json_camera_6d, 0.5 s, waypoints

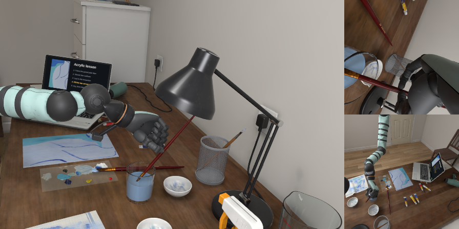R -19 102 850, 71 69 -15, 31 -12 94, 0, tips 15 36 108, 22 55 110, 5 45 65, -12 42 57, -28 40 52. Base. Camera 547, 11 -93 -36
{"arm": {"position": [-0.019, 0.102, 0.850], "rotation": [-0.633, 0.714, 0.300, 0.313, -0.118, 0.942], "gripper": 0.000, "thumb": [0.015, 0.036, 0.108], "index": [0.022, 0.055, 0.110], "middle": [0.005, 0.045, 0.065], "ring": [-0.012, 0.042, 0.057], "little": [-0.028, 0.040, 0.052]}, "base": [0.000, 0.000, 0.000]}

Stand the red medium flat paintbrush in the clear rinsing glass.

{"arm": {"position": [-0.031, 0.122, 0.855], "rotation": [-0.600, 0.734, 0.317, 0.324, -0.139, 0.936], "gripper": 0.001, "thumb": [0.016, 0.040, 0.107], "index": [0.022, 0.050, 0.107], "middle": [0.005, 0.045, 0.065], "ring": [-0.012, 0.043, 0.057], "little": [-0.028, 0.040, 0.052]}, "base": [0.000, 0.000, 0.000]}
